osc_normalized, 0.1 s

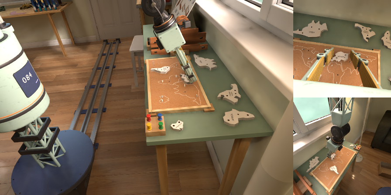R 831 35 58, 42 0 -91, 0 -100 0, 73. Camera 660 -680 504, -4 78 -62, 99 -3 -10

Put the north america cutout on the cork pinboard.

[0.029, -0.043, 0.030, 0.013, -0.013, 0.021, -0.06]
